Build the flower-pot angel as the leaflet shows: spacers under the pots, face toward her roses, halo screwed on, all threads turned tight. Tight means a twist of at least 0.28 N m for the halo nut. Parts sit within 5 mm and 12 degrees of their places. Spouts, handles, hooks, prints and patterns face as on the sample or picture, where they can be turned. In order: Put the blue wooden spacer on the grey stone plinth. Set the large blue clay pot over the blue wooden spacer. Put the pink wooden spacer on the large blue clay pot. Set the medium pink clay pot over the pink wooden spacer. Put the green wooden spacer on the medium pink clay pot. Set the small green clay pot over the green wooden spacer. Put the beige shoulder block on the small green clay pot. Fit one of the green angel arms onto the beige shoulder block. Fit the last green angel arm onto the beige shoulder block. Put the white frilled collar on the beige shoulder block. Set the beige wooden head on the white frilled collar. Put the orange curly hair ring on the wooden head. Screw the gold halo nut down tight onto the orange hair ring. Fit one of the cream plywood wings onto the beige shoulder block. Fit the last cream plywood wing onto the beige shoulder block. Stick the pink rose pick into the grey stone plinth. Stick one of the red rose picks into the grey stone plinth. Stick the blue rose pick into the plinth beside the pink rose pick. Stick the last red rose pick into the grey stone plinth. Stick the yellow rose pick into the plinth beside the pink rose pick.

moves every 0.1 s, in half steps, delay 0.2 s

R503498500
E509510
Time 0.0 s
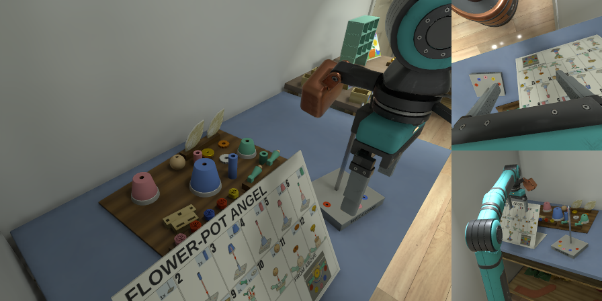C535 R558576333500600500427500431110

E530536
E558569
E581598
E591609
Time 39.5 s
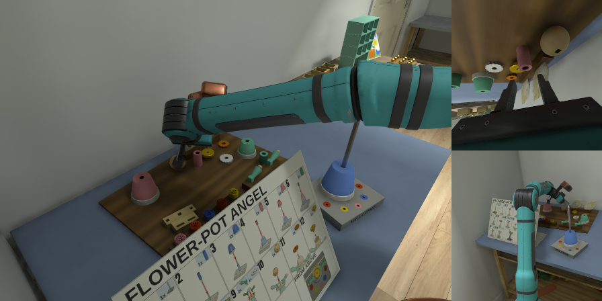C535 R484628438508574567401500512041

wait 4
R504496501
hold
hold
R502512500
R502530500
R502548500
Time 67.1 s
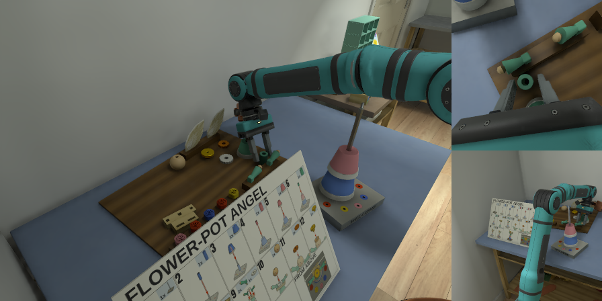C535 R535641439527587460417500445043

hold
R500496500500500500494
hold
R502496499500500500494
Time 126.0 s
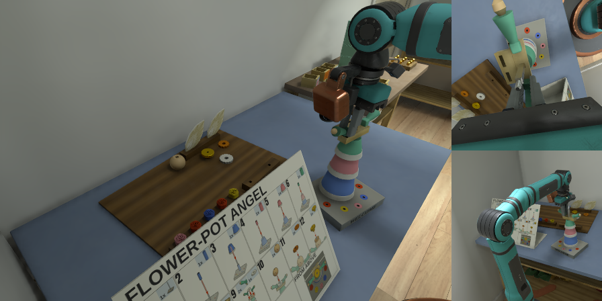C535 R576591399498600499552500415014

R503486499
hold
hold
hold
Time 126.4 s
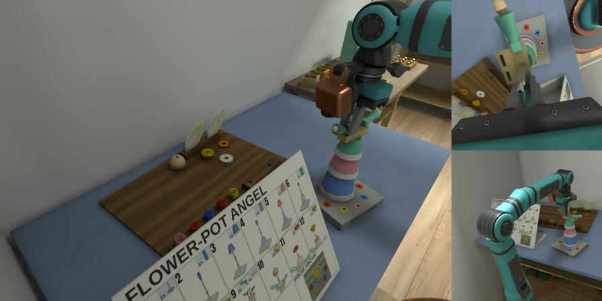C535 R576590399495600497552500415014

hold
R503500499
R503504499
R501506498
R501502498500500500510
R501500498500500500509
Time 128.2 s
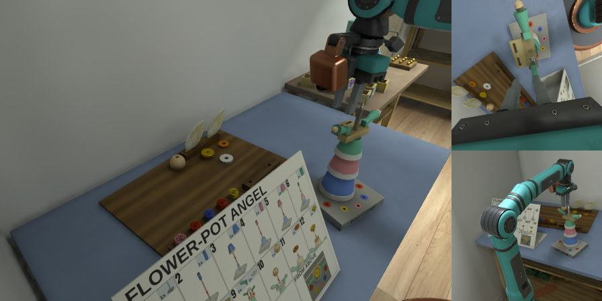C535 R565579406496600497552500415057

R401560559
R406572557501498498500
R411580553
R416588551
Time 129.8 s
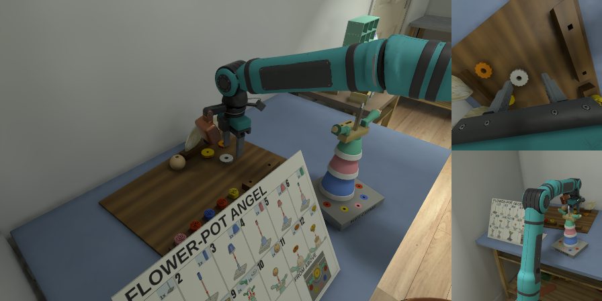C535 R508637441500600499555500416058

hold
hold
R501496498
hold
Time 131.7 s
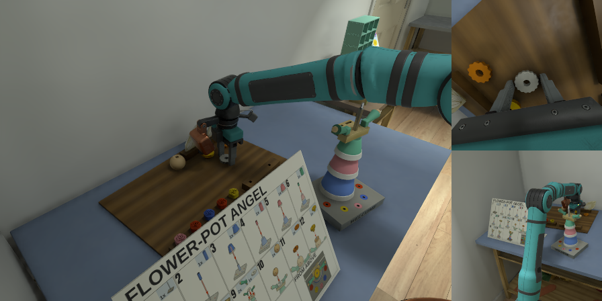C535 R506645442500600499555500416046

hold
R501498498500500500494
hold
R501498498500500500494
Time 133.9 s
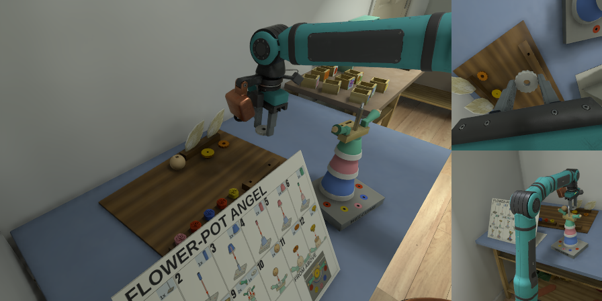C535 R537602425499600500555500416043

R591410452
R591412452
R594414452
R596418453
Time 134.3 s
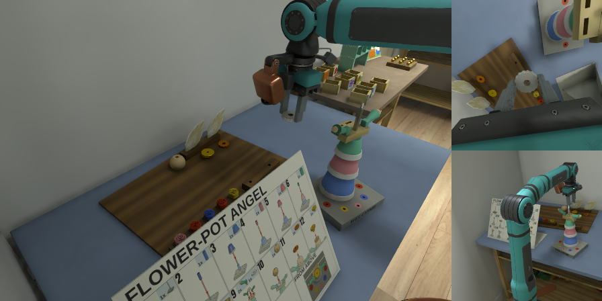C535 R551589418499600500555500416043

R600422453
R602428454
R598436457
R588446460
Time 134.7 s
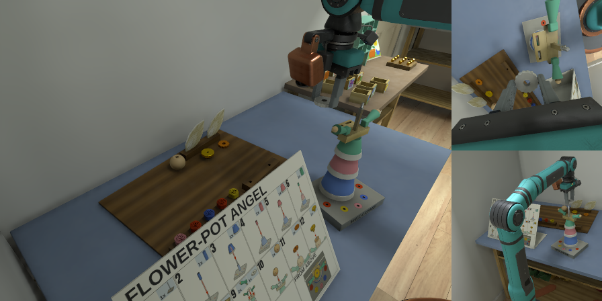C535 R568575410499600500555500416043

R572460471
R552474479
R529486488
hold
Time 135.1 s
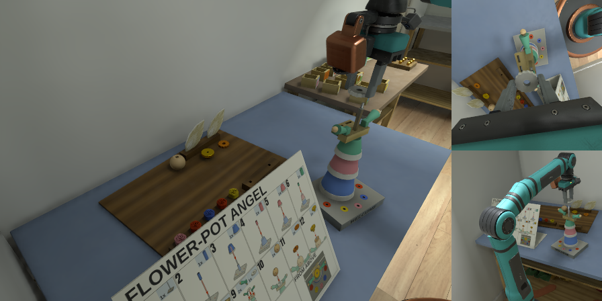C535 R582568404499600500555500416043

R504496498
hold
hold
R502514497
R502530497499500502500
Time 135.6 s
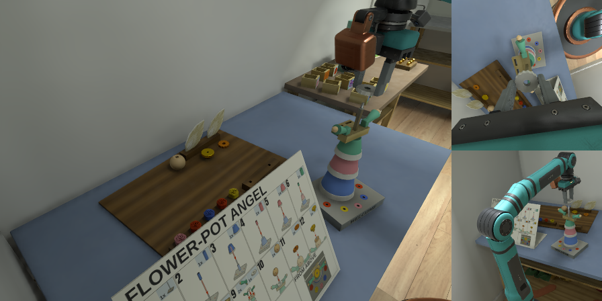C535 R583567403500600500555500416043

R502538497
R501532498
R503522499
R503518499
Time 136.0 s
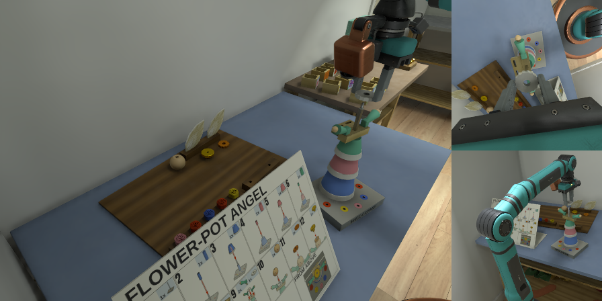C535 R583572403499600499555500416043

R501514498
R501514498
R501514498
R501514498
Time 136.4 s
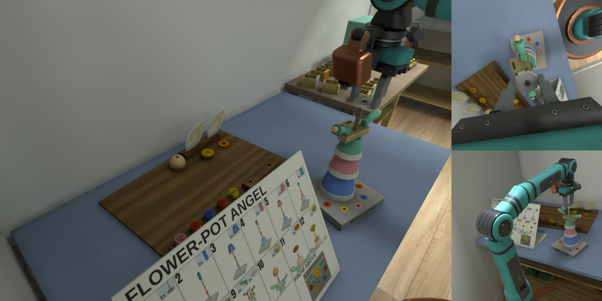C535 R583575403499600499555500416043

R501516498
R501522498
R501538498
R501552498
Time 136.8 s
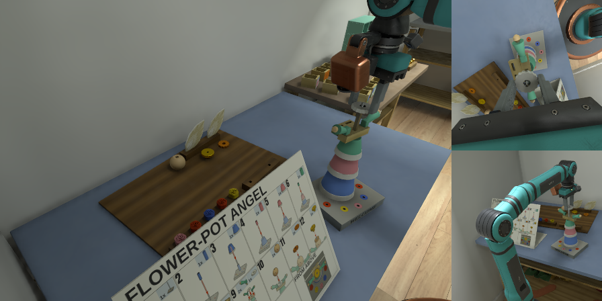C535 R583578403499600499555500416043

R501556498
R501548498
R501534498
R501524498
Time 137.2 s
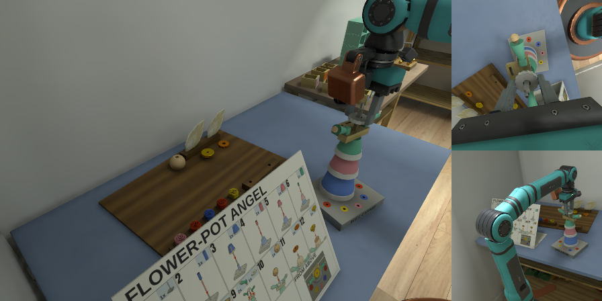C535 R583587403499600499555500416043

R501512498
hold
hold
hold
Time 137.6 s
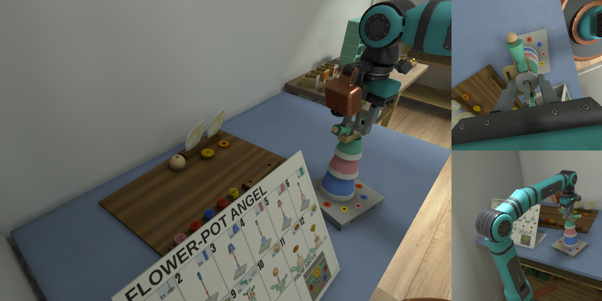C535 R583591403499600499555500416043

R501500498500498500510
R501500498500498500509
hold
hold
R503488499
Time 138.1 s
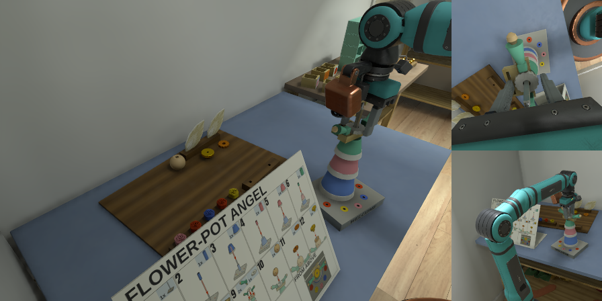C535 R583592403499600499556500417052

R503470499
R501446498
R501426498
R501416498
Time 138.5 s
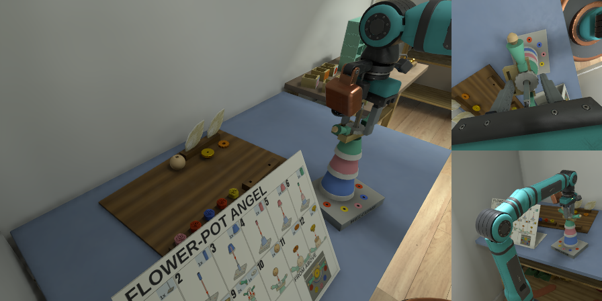C535 R583588403499600499556500417052

R501412498
R490420501500500500510
R469432506
R441462513500498500500
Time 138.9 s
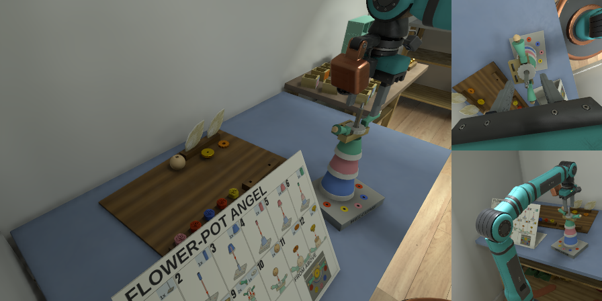C535 R583575403499600499556500417052

R412500520500496500500
R392532524500496500500
R385552526500496500500
R385558525500496500500
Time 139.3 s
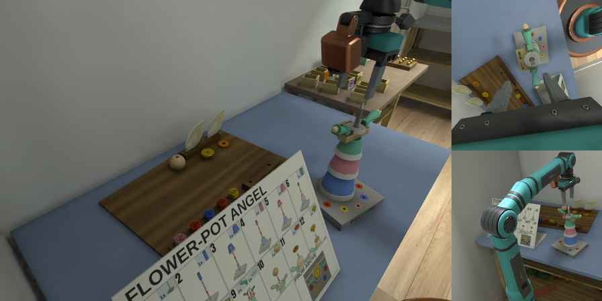C535 R572570406499600499557500418062

R388562524500494500500
R389564525
R390566526502494501500
R389564525
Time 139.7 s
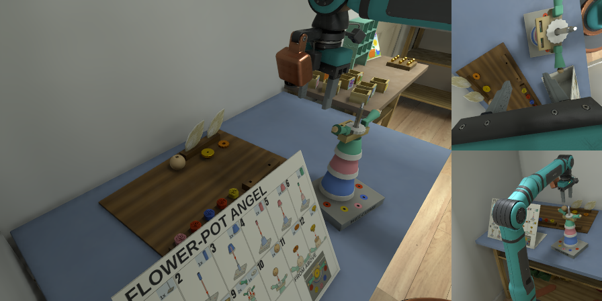C535 R552580411500600499559499419062

R389564525500494503500
R389564527499496502500
R391564527499494502500
R391566526
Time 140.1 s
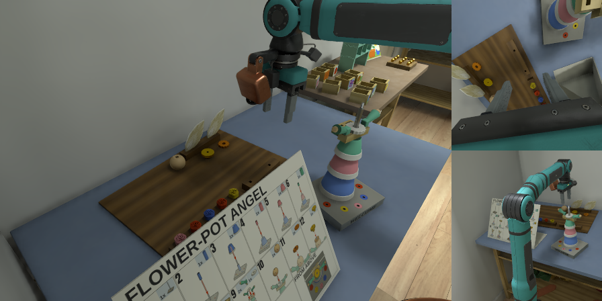C535 R532592416500600499561500421062

R390564526502496501500
R389564526502496501500
R390564527502494501500
R390564526
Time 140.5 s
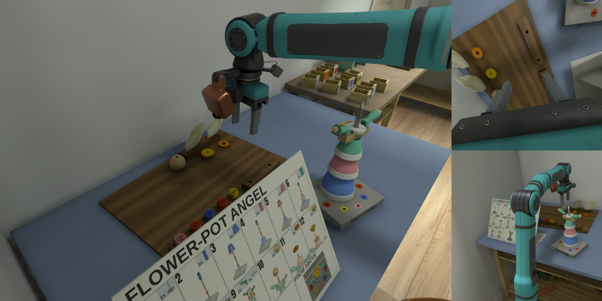C535 R512604420500600499563499423062

R392566527500494500500
R392566528
R391566528500496500500
R395562525502496501500
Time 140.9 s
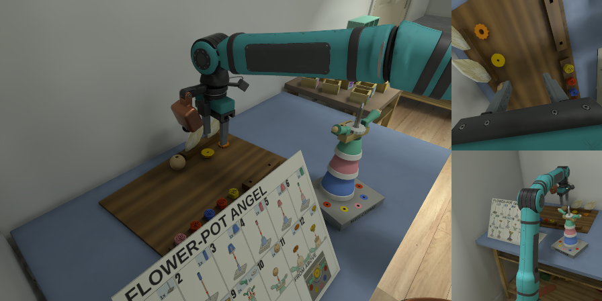C535 R490617426501600499566499425062

R405558523501496501500
R422548518500496503500
R441536514
R465520509
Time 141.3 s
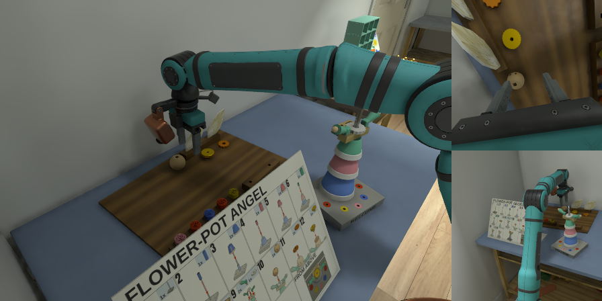C535 R474627430501600500567499426062

R483508503
hold
hold
hold
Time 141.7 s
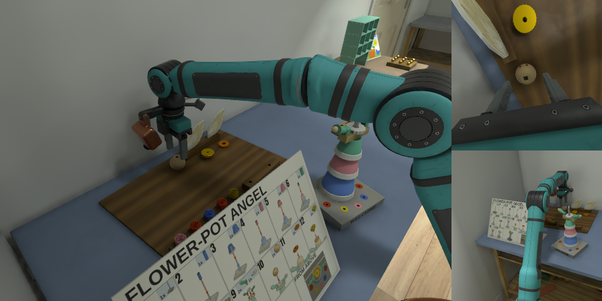C535 R468631431500600499568500427062

R504512501500498500500
R503526503
R503542503
R501546501
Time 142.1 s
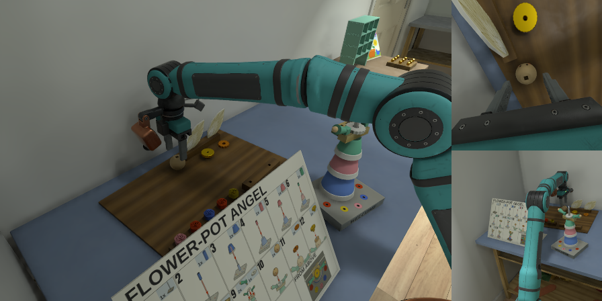C535 R468634431500600499569500427062

R503540500
R503528500
R503516500
hold
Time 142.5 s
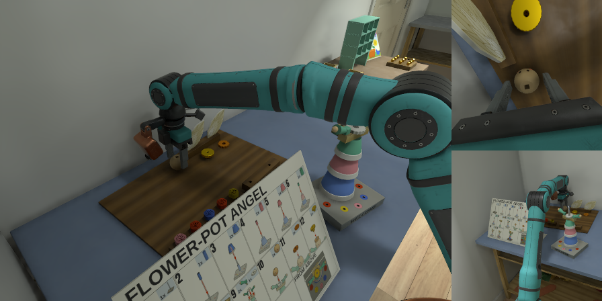C535 R468641432500600499569500427062

hold
hold
R501496499500500500494
hold
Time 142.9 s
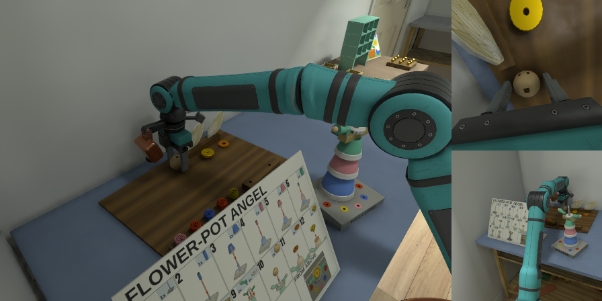C535 R468642432500600499569500427059

R503496500500500500494
R503496500
R503496500500500500494
hold
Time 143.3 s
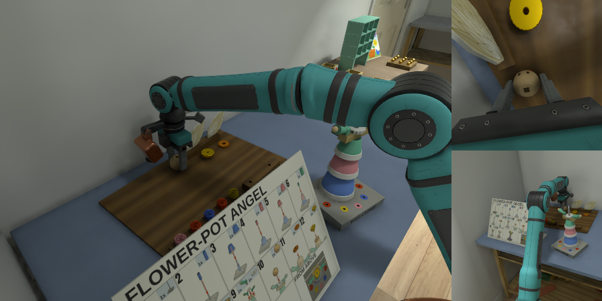C535 R468642432500600499569500427047

R503496500500500500494
hold
R503496500500500500494
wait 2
R503478500
R504458498501504501500
R511432494501512501500
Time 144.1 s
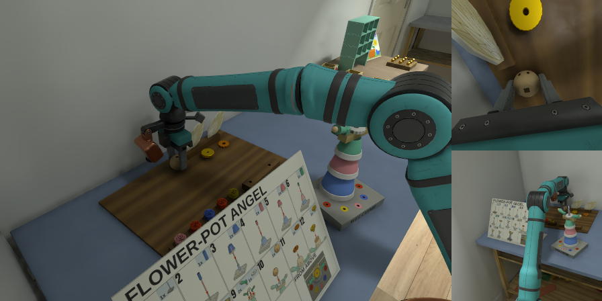C535 R468642431500600499569499427047

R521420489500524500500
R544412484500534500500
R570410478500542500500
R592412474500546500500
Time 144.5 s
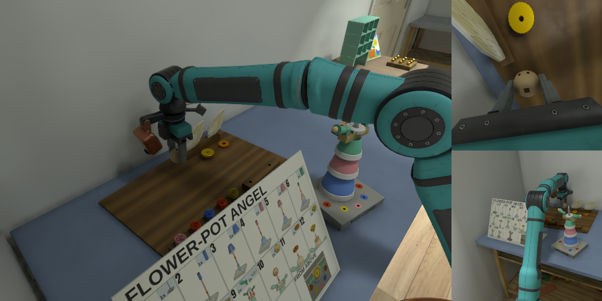C535 R470631430500600500562500421047

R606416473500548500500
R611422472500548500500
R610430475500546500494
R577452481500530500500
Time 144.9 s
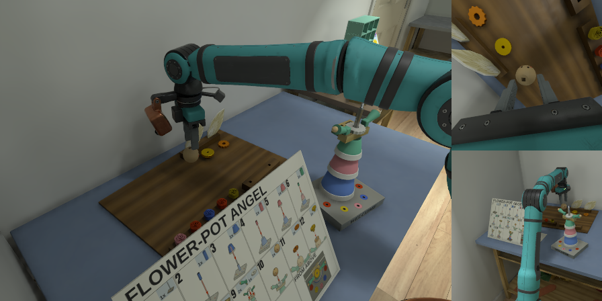C535 R485616426500600500538500407041

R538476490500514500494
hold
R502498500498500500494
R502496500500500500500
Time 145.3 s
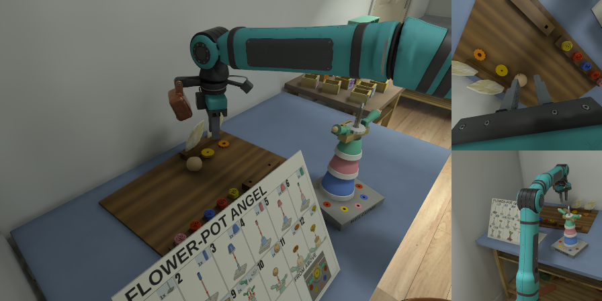C535 R497609423500600500522500402029

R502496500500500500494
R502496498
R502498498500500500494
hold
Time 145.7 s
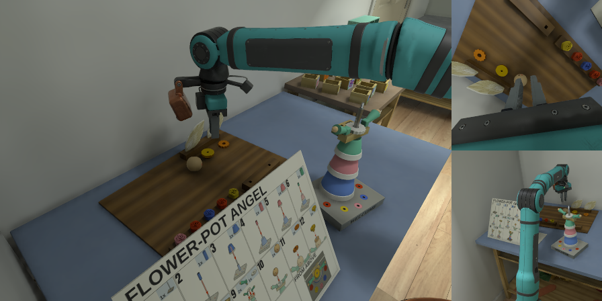C535 R497609423500600500522500402017

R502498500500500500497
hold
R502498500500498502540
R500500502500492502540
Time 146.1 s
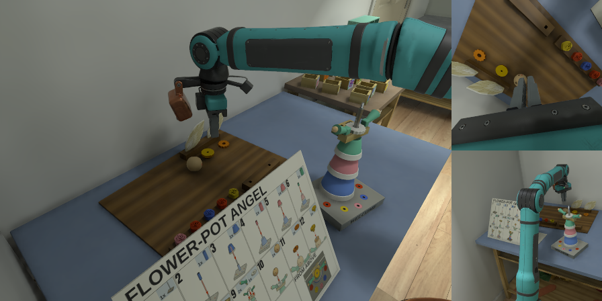C535 R497609423500600500522500402005

R495506503497482503540
R488512505497472503531
R485518509497464505500
R482520509496458505500
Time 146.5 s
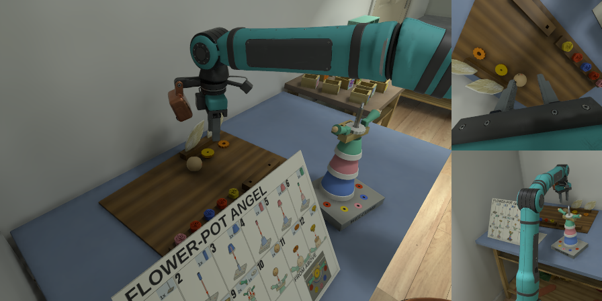C535 R496610423499600499528499404058

R481520510493456506500
R480522511493454506500
R483522511494454506500
R482522510494454506500
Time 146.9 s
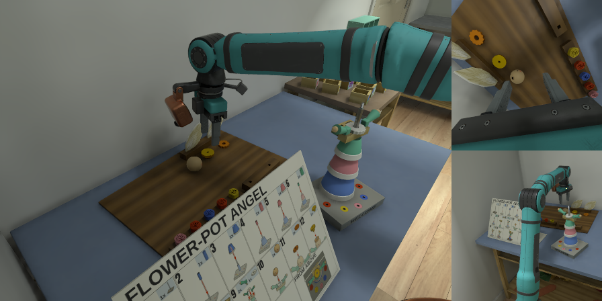C535 R492614425496600495554498416062

R483522510494454505500
R481522510493454505500
R483520509493454504500
R482522507493454504500
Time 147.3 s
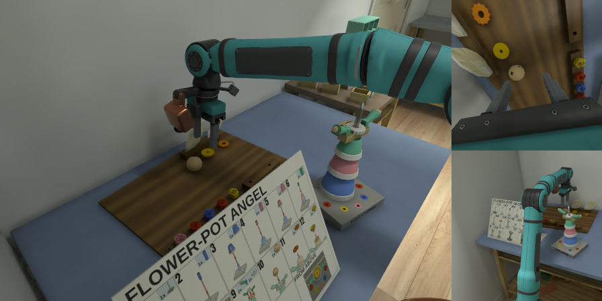C535 R489618427495599490573497432062

R483522508491454502500
R482522509492454503500
R482522510492454502500
R484522509492454502500
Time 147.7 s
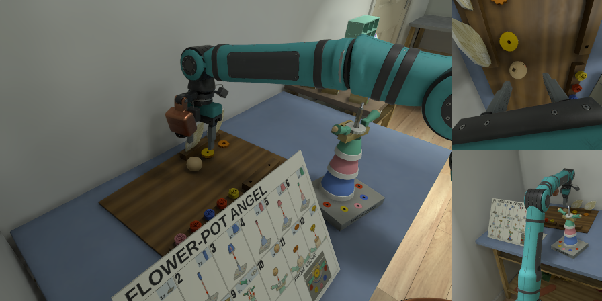C535 R485623429497599484591496458062

R485520510494456500500
R486520508494458500500
R487516507494464499500
R493512505494472501500
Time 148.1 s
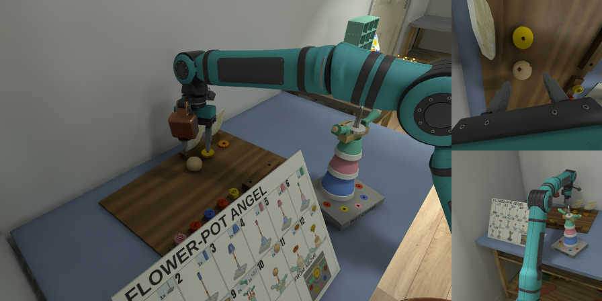C535 R482627431502598480599495485062

R494506505496482500500
hold
R500498500500496500500
hold
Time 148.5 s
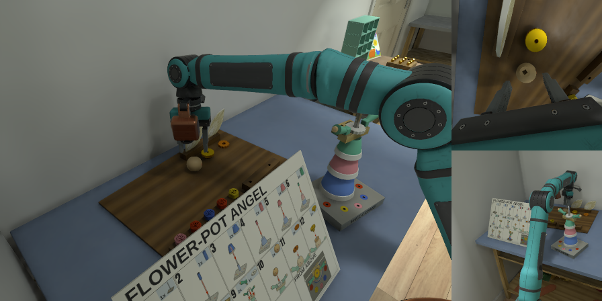C535 R481629432505597477600495499062

hold
R504514496498496504500
R506534492494494506500
R506550486494494506500
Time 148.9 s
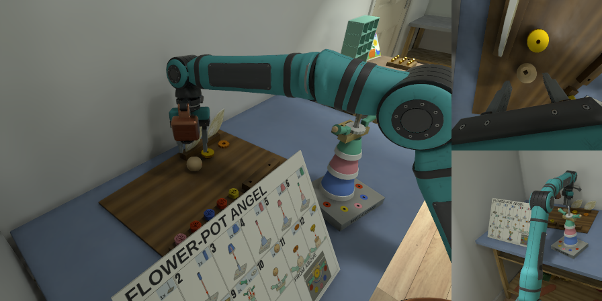C535 R481630431505597477600495500062

R504552486496496504500
R504544486
R502532490
R502518494
